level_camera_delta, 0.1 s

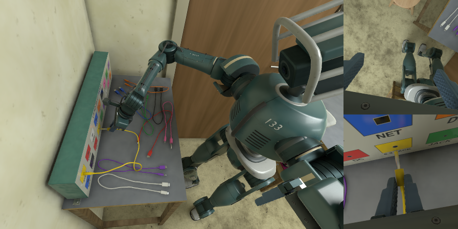R -173 675 447, -48 87 -6, -12 0 99, 12. L 229 296 15, 0 100 0, -34 0 94, 110. Base. Camera 740, 12 76 63, 99 -15 0

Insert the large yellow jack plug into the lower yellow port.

R497500501500500500488 L500500500 B500500500
